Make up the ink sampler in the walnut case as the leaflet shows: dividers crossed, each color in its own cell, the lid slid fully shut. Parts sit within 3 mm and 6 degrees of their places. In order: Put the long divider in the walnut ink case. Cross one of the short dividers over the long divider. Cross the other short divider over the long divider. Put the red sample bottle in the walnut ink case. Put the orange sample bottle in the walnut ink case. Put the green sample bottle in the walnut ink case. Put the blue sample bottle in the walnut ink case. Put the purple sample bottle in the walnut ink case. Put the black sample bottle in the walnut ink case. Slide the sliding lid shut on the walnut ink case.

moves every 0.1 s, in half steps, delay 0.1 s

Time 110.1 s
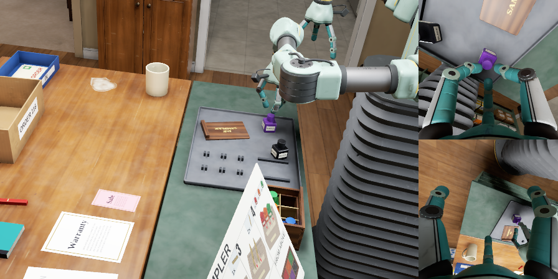C534 R600653627500600500474500403142t500418647i571541647m429541647e632604689 L567685579500600500412500548026t500521646i519490646m482490647e566626508

L501498494
hold
hold
hold
L501514496500496500500t500504500i503498500m497498500
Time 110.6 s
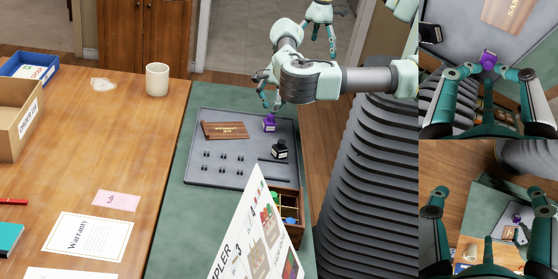C534 R600653627500600500474500403142t500418647i571541647m429541647e632604689 L567685578500600500412500548026t500521646i519490646m482490647e566626508

L501530496500492500500
L501542496500490500500
L500540498
L500528498
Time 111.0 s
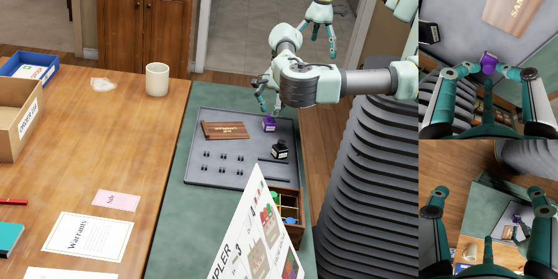C534 R600653627500600500474500403142t500418647i571541647m429541647e632604689 L567690578500600500410500545033t500525646i521488646m479488647e566629507

hold
hold
hold
hold
L502498498500504500500t500496500i497502500m503502500
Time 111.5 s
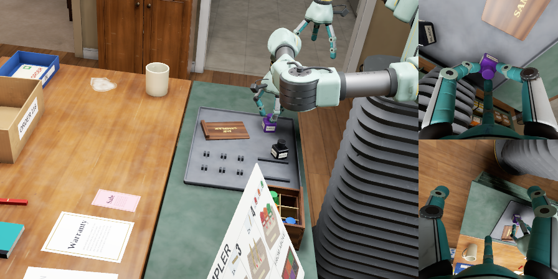C534 R600653627500600500474500403142t500418647i571541647m429541647e632604689 L567693578500600500410500544033t500525646i522488646m479488647e567631507

L502498498500506500500i496502500m504503500
L502498498500508500500t500495500m504502500
Lt500495500i496502500m504502500
L502496498500506500500t500496500i496502500m504502500
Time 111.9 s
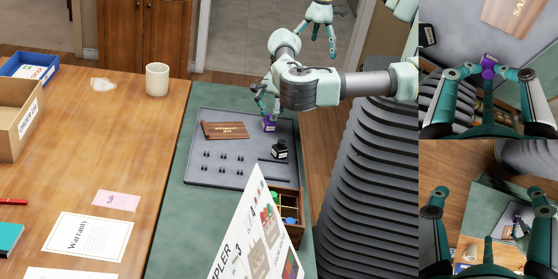C534 R600653627500600500474500403142t500418647i571541647m429541647e632604689 L567693578500600500411500546025t500520646i518490646m482490647e567631507

L502496498500506500500t500495500i496502500m502501500
L502496498500508500500t500501500i496502500m500500499
L500494498500508500500t500493496i491505495m511506494
L502474498t500486493i484510490m519511489
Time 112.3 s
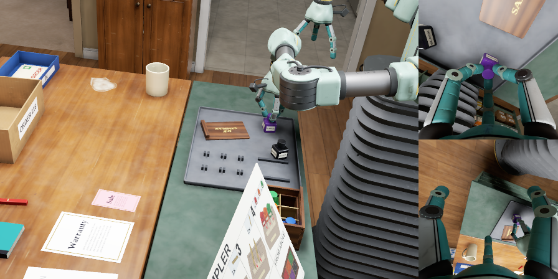C534 R600653627500600500474500403142t500418647i571541647m429541647e632604689 L567693578501600500413501549021t500518647i515491647m483490647e567631508

L500448498502506500500t500484493i483510489m520512489
L503416496502514500500t500485493m519511489e494450497
L502396490500526500500e495436495
L502392470500538500500t500484492i480511488m521513487e496426477
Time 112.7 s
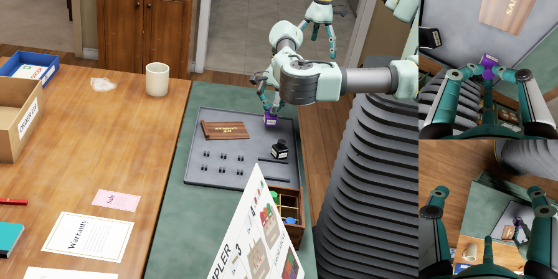C534 R600653627500600500474500403142t500418647i571541647m429541647e632604689 L567685578500600500416500554018t500516646i514492646m485491646e566627507

L501404443500546500500t500482490i478512486m523514485
L500434414500550500500t500480489i476513484m525516483
L501460392500552500500
L501480380500554500500i476513483
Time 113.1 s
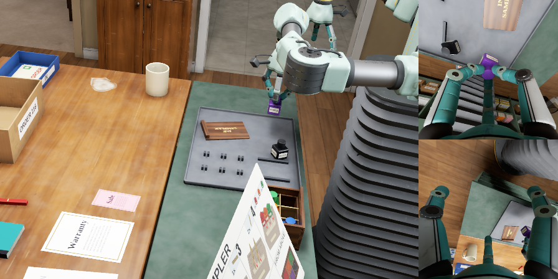C534 R600653627500600500474500403142t500418647i571541647m429541647e632604689 L567672569500600500431500572017t500516646i514492646m485491646e566616501

L502490376500554500500
L500494374500554500500
L502498374500552500500
L500498376500552500500
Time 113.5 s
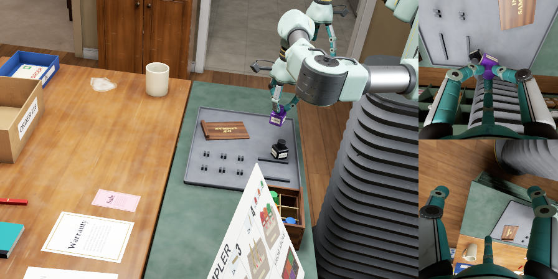C534 R600653627500600500474500403142t500418647i571541647m429541647e632604689 L567670550500600500454500589017t500516646i514492645m485491646e570612482

L502498376498552498500
L502496376498554500500
L502496376500554500500
L502498376500554500500
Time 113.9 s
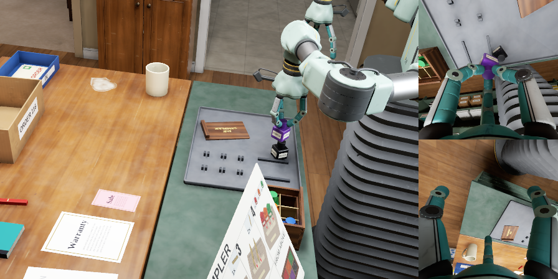C534 R600653627500600500474500403142t500418647i571541647m429541647e632604689 L566670531500600500481500598017t500516646i514492645m485491646e579610464

L502498376500554500500
L502498376500552500500
L502496376500552500500
L502496376498554500500
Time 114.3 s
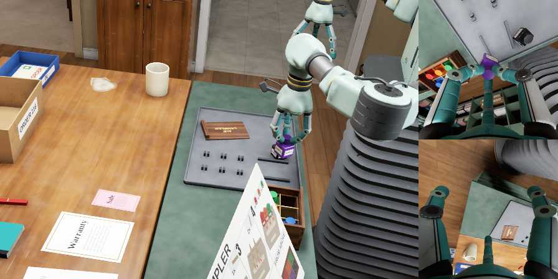C534 R600653627500600500474500403142t500418647i571541647m429541647e632604689 L566670512500600500509500600017t500516646i514492645m485491646e591609448

L502496376498554500500
L500496376498554500500
L502498376500554500500
L502498378500554500500
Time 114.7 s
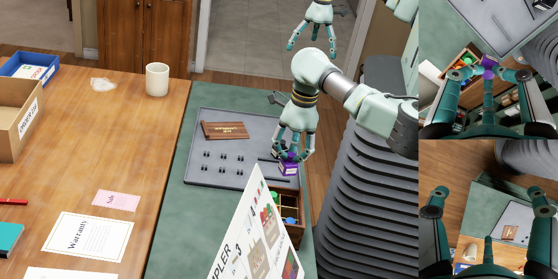C534 R600653627500600500474500403142t500418647i571541647m429541647e632604689 L566670492500600500537500593017t500516646i514492645m485491646e605610436

L501502380500552500500
L502512396498548500500
L502522417498540500500
L502520447498528500500
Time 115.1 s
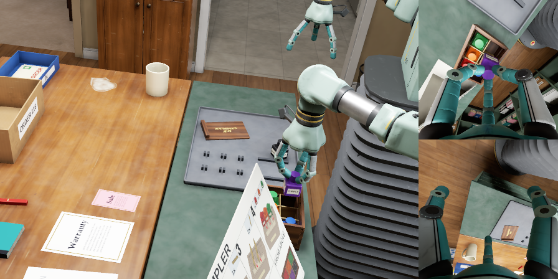C534 R600653627500600500474500403142t500418647i571541647m429541647e632604689 L566671474500600500560499580017t500516646i514492645m485491646e618613428

hold
hold
hold
hold
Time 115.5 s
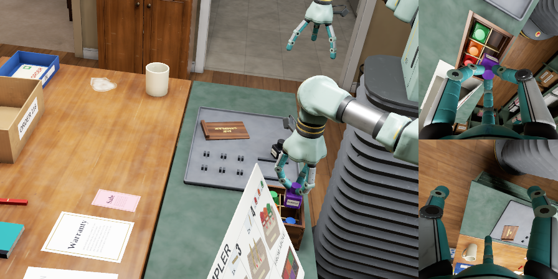C534 R600653627500600500474500403142t500418647i571541647m429541647e632604689 L566674469501600500567500574017t500516646i514492645m485491646e622615426

L504496501
hold
hold
L504496503
L503494505
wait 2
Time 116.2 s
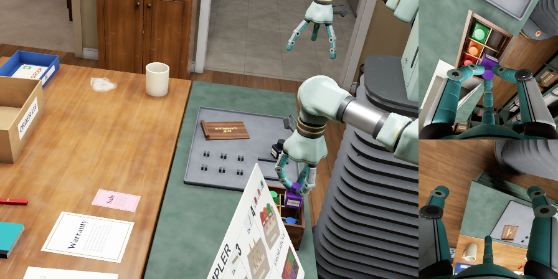C534 R600653627500600500474500403142t500418647i571541647m429541647e632604689 L566674469501600500567500574017t500516646i514492645m485491646e622615426

hold
hold
L501514504
L501530504498498500500
L501542504
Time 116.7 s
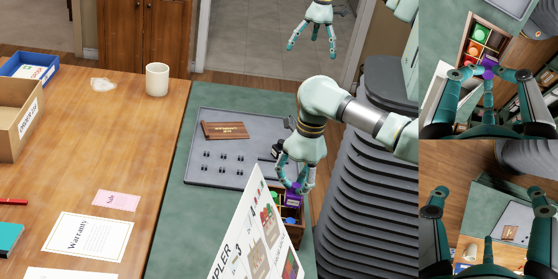C534 R600653627500600500474500403142t500418647i571541647m429541647e632604689 L566675470500600500567500574017t500516646i514492645m485491646e622615426

L502544502
L502544502t499480488i476512484m525516483
L502542502500498500500
L502542502498498498500
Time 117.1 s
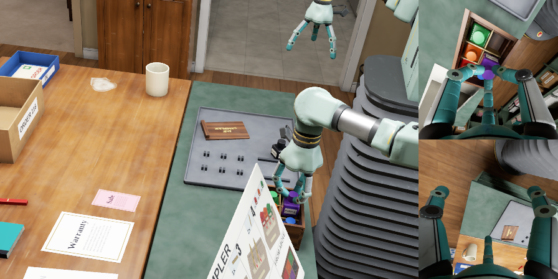C534 R600653627500600500474500403142t500418647i571541647m429541647e632604689 L566682470501600499567500574017t500516646i514492645m485491646e620616427

L502542502499500496500
L500540502499500494500
L500538500499500494500
L500526500
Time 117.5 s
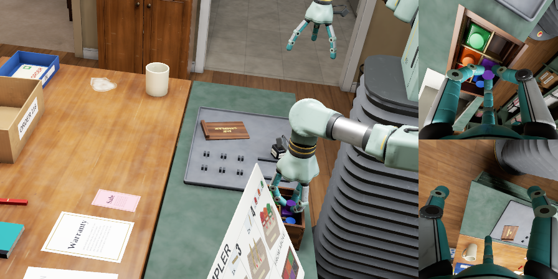C534 R600653627500600500474500403142t500418647i571541647m429541647e632604689 L566689470504600499566499575017t500516645i514492645m485491646e618616428

hold
hold
hold
hold
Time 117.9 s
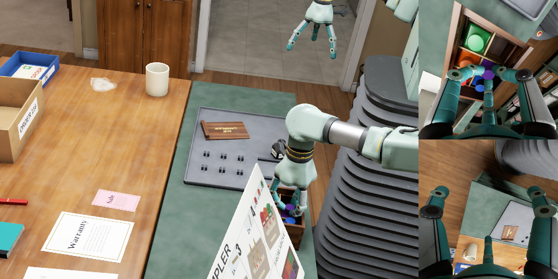C534 R600653627500600500474500403142t500418647i571541647m429541647e632604689 L566691470505600498566498575017t500516645i513492645m484491646e617617429

hold
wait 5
L502498500500498500500t499483491i480511487m522514486
L502500500500496498500t500493497i491505496m510506496
L502500500500494498500t500501500i501500500m499500500
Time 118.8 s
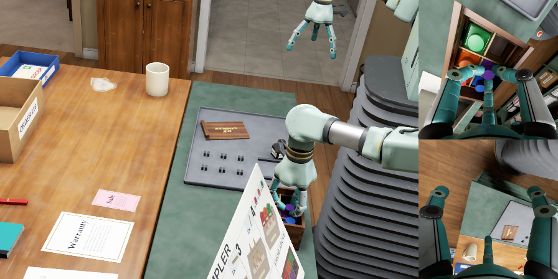C534 R600653627500600500474500403142t500418647i571541647m429541647e632604689 L565692470505600498566498575017t500516646i513492645m484492646e617617429

L500494500498494500500t500502500i502499500m499499500
L500474502498494500500i502498500m499499499
L500450508t500500499
L505432538500492500500
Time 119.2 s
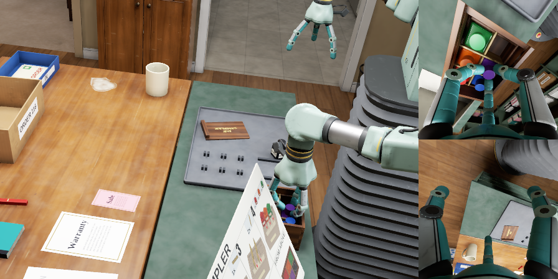C534 R600653627500600500474500403142t500418647i571541647m429541647e632604689 L565690470505600498564498577022t500519646i515491645m482490647e617617429

L510430573500486502500i501499500m500499500e466478520
L513446611500480502500t500502501i502499501e438474537
L514466635500476502500i502499501
L514482649500474502500t500502501i502499501m499499501
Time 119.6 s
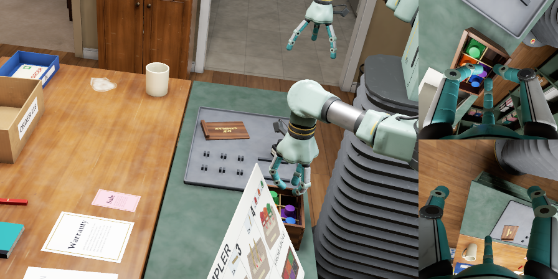C534 R600653627500600500474500403142t500418647i571541647m429541647e632604689 L566681481504600498558499582024t500520646i517490646m482490646e613614430

L517490654500474502500
L516492656501474504500m499500500
L518494656501474504500i501500500
L518494658501474504500
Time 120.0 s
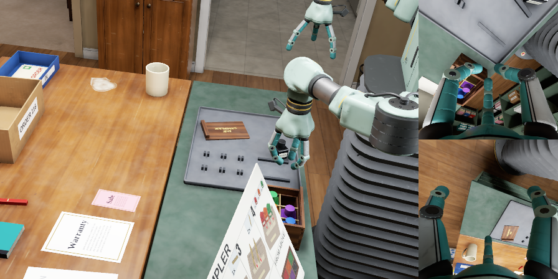C534 R600653627500600500474500403142t500418647i571541647m429541647e632604689 L568680505503600498546500589026t500521647i518489647m481489647e598612441

L518494658501472504500
L516500656502472502500
L516506648504474503500
L513524619504478503500
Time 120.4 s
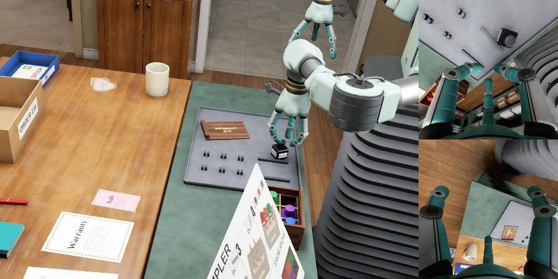C534 R600653627500600500474500403142t500418647i571541647m429541647e632604689 L570679529501600499533501594026t500521647i518489647m481490646e582612458

L512536584502482502500
L509534549502488502500
hold
hold
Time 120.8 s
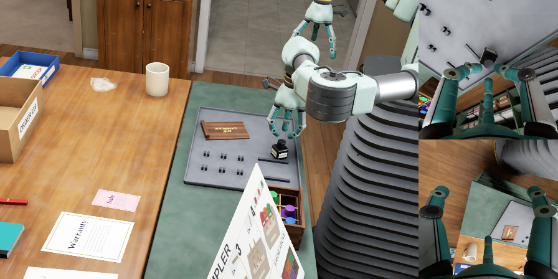C534 R600653627500600500474500403142t500418647i571541647m429541647e632604689 L571684542501600499524500597027t500521647i518489647m481490646e574616472

hold
hold
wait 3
L501498496
hold
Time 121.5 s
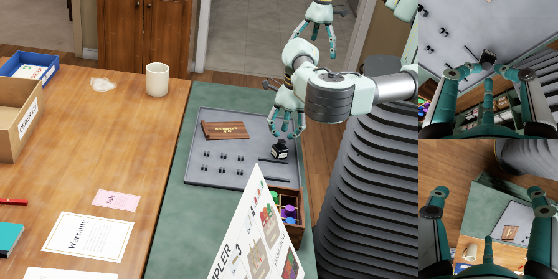C534 R600653627500600500474500403142t500418647i571541647m429541647e632604689 L571685543500600500523500597027t500521647i518489647m481490646e574617473

hold
hold
hold
L500516498500496500500t500503500i503499500m497498500
L500532498500494500500
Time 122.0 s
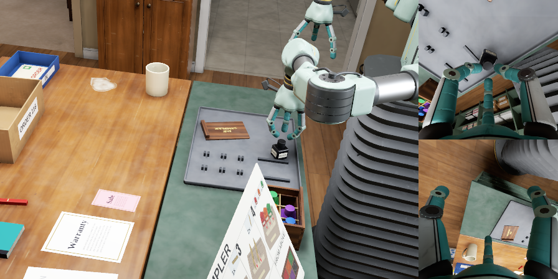C534 R600653627500600500474500403142t500418647i571541647m429541647e632604689 L571685542500600500523500597027t500521647i519489647m481490646e574617473

L500542498500494500500t500503500i502499500
L502540498
L502528498
hold
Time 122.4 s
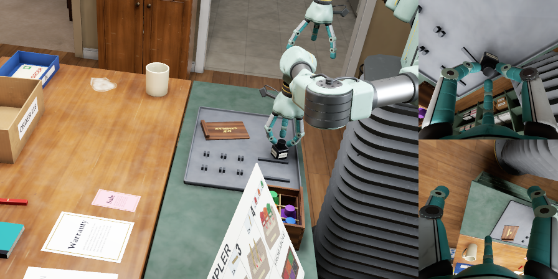C534 R600653627500600500474500403142t500418647i571541647m429541647e632604689 L571691542500600500521500598033t500525647i521488647m478488646e574621473

hold
hold
L502498500
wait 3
Lt500495500i496502500m504502500
L502496500500502500500
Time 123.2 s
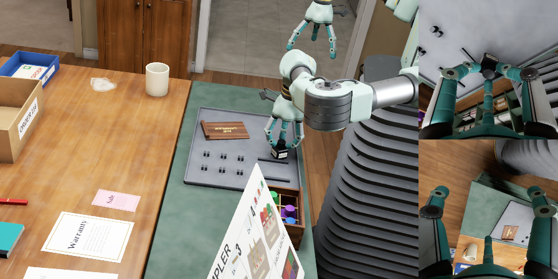C534 R600653627500600500474500403142t500418647i571541647m429541647e632604689 L571693542500600500520500598033t500525647i521488647m478488646e574622473

L502496500500504500500t500495500i496502500m504502500
L502496500500506500500t500495500i495503500m504502500
L502498500500508500500t500495500m504502500
L502498500500508502500t500499500i495503500m504502500
